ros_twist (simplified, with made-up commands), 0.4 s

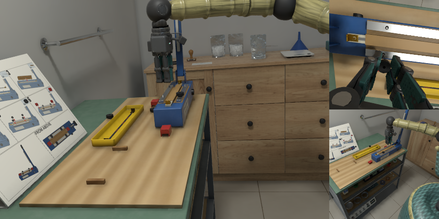R 852 -220 122, 1 0 -100, -9 100 0, 21. Base. Camera 332 887 353, 42 -87 -28, -91 -41 -10

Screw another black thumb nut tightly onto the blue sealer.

twist: {linear: {x: -0.022, y: -0.013, z: -0.011}, angular: {x: -0.01, y: 0.00, z: 0.26}}
gripper: {position: 0.013}
cmd_vel: {linear: {x: 0.000, y: 0.000}, angular: {z: 0.000}}
